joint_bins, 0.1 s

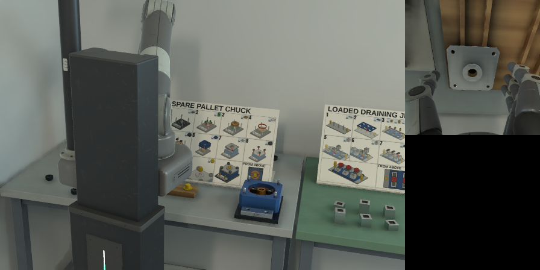R joints -24 48 13 90 -27 50 -74, 565 339 822, 0 1 -100, -23 97 1, 146, tips 0 -86 176, 30 84 178, 0 83 178, -30 83 178. Torso joints 742. Base. Camera -1125 -732 1575, 85 41 -34, 44 -90 3

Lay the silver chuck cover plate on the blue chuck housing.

128 131 128 127 128 126 129 226 128 128 128 128 128 128 128 128 128 128 128 128 128 128 128 128
